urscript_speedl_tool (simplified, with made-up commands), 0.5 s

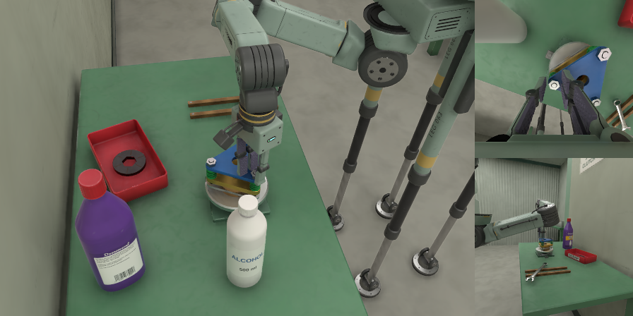R 45 676 597, 1 100 0, -59 0 81, 27. Base. Camera 816, 1 73 68, 100 -2 0

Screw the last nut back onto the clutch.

speedl(in_tool([-0.004, -0.009, 0.000, -0.01, 0.00, -1.99]), a=5)
rq_move(197)
set_base([0.000, 0.000, 0.000])
